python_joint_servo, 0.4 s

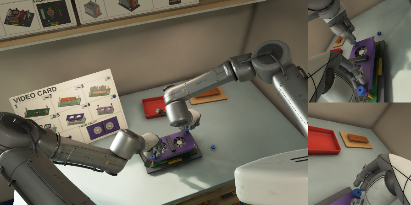R joints 99 30 -107 90 -104 84 -42, 605 -84 907, 0 1 -100, 56 -83 -1, 24, tips 15 31 134, 25 70 135, 6 71 135, -11 43 71. L joints 98 57 -130 125 8 -20 90, 524 97 905, 0 1 -100, -56 83 1, 23, tips 15 -31 134, 26 -71 136, 6 -70 135, -11 -44 68. Torso joints 731. Base. Camera 33 224 1734, 67 -19 -72, -31 -95 -3
right.servo_j([1.722, 0.527, -1.869, 1.562, -1.818, 1.461, -0.738])
right.gripper.move(0.024)
right.move_thumb(0.015, 0.031, 0.134)
right.move_index(0.025, 0.070, 0.135)
right.move_middle(0.006, 0.071, 0.135)
right.move_ring(-0.011, 0.043, 0.071)
left.servo_j([1.705, 0.993, -2.276, 2.176, 0.140, -0.353, 1.573])
left.gripper.move(0.023)
left.move_thumb(0.015, -0.031, 0.134)
left.move_index(0.026, -0.071, 0.136)
left.move_middle(0.006, -0.070, 0.135)
left.move_ring(-0.011, -0.044, 0.068)
torso.move(0.731)
base.move(0.000, 0.000, 0.000)

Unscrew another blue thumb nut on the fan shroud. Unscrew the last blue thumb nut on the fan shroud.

right.servo_j([1.607, 0.413, -1.788, 1.121, -1.425, 1.771, -0.237])
right.move_index(0.025, 0.071, 0.136)
left.servo_j([1.755, 0.862, -2.323, 1.756, -0.126, 0.573, 1.157])
left.move_thumb(0.015, -0.032, 0.135)
left.move_index(0.026, -0.069, 0.136)
left.move_ring(-0.011, -0.044, 0.071)
torso.move(0.729)
